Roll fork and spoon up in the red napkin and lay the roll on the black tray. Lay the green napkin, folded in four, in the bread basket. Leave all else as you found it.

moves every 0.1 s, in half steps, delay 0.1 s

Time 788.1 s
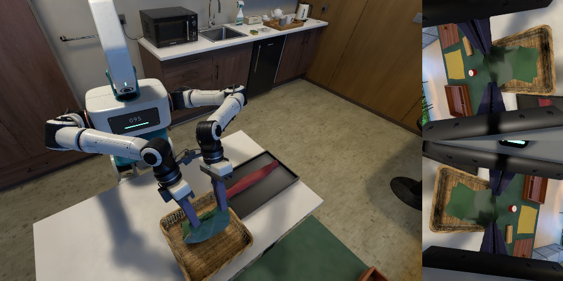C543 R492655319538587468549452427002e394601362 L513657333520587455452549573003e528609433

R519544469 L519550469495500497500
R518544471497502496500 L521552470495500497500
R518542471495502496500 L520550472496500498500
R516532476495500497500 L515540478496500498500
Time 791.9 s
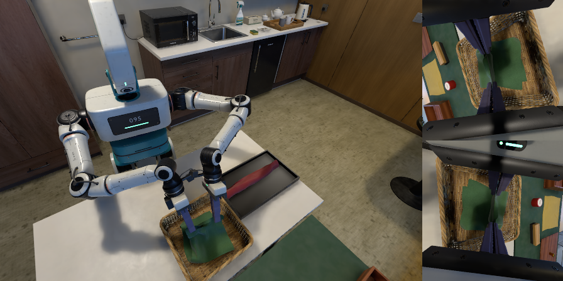C543 R486692332531588464535454418002e394655353 L510694342511589455464545582003e536625439

R485548531504508502500 L488542525502508501500e506508512
R486546524504506502500 L491540520504506502500
R489542519504504502500 L492536516504506502500
R492538516504504502500 L494534513504504502500
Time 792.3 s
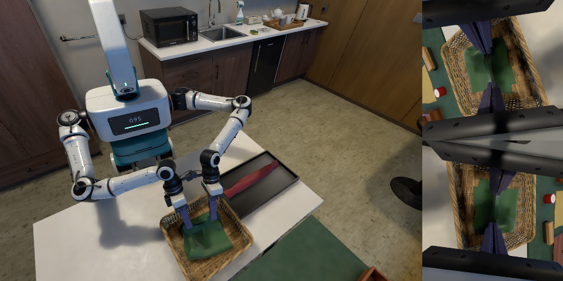C543 R483703339528589465531457415002e392662354 L507703348507590457469543585003e538628442

R494532513504504502500 L496528509504502502500
R496524509 L497520507
L498510504
hold
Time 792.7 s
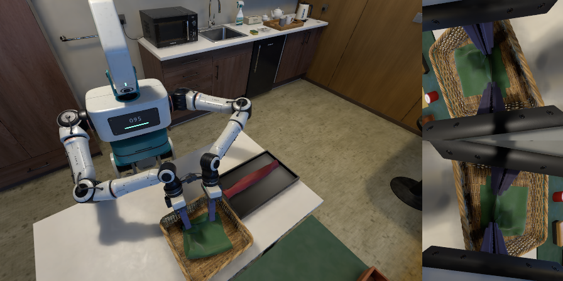C543 R482709342526590466529459414002e391666356 L505709350505591459470541586003e538630442

hold
R500504500502500501522 L500502500502500501521
hold
hold
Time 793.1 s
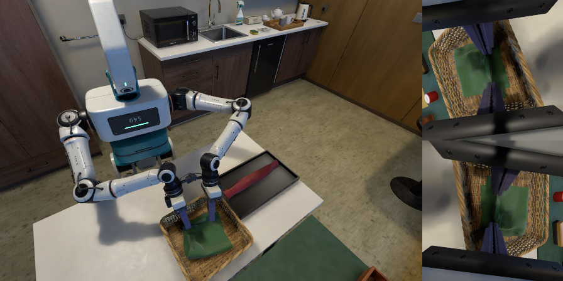C543 R481710342526590466529459414002e391666356 L505709350505591459470541586003e538631442

L500500500500502500500
R500502500
R499500502
R497498507 L497498507
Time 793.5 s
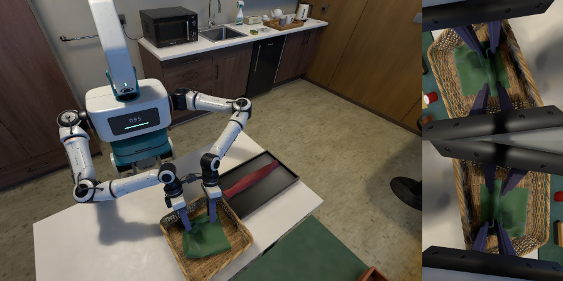C543 R481710342526590466529459414024e391666356 L505710351505591459471541587024e538631442

R494496513 L494496517
R492492521 L490492526
R492484523 L486484529
R493460519 L490460522
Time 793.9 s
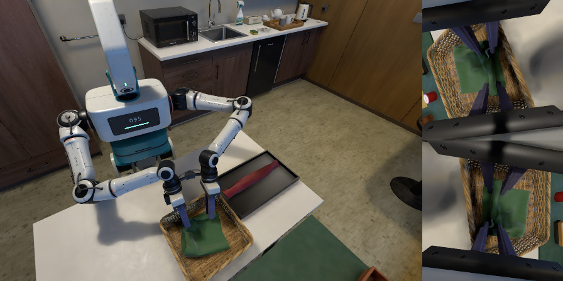C543 R480708346526590466529459414024e391667356 L503708356505591459471541586024e540630446

R493434514 L495434515
R490420511502500501500 L497422516504500502500
R484416510505500503500 L500418520507500503500e498462514
R468418507513500506500 L502418528514500504500e496458514
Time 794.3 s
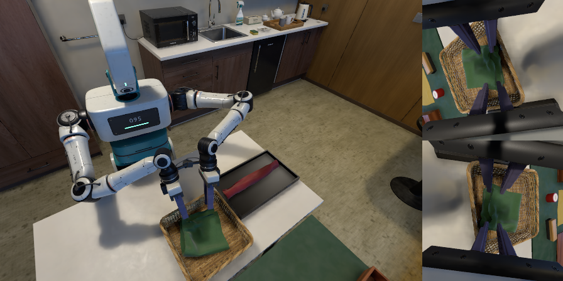C543 R478694349526591467529460413024e392662354 L502694359504591460471540587024e540626449

R451422506520500509500 L506422538519500507500
R443428504524500511500e476444475 L510428545523500508500
R445434505522500510500e467428471 L511434543524500509500
R459452503516502508500e473434478 L508452530519500507500
